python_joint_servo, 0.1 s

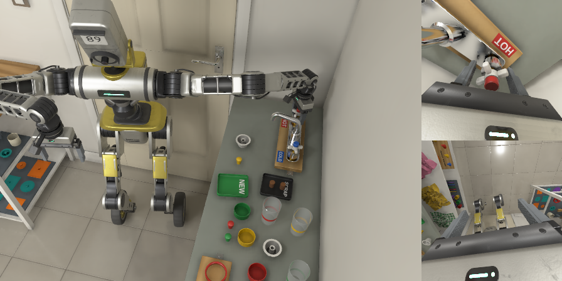R joints 120 34 -93 102 -62 98 -110, 388 -111 258, 0 0 -100, 0 -100 0, 110. L joints 136 65 80 65 59 70 -20, -28 732 71, 0 0 -100, -96 -27 0, 66. Torso joints 385. Camera 1116 371 1190, -66 -1 -75, -3 100 2
right.servo_j([2.098, 0.589, -1.625, 1.785, -1.088, 1.710, -1.922])
right.gripper.move(0.110)
left.servo_j([2.371, 1.140, 1.389, 1.132, 1.021, 1.225, -0.358])
left.gripper.move(0.066)
torso.move(0.385)

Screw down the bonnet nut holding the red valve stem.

left.servo_j([2.306, 1.145, 1.404, 1.132, 1.070, 1.250, 0.090])
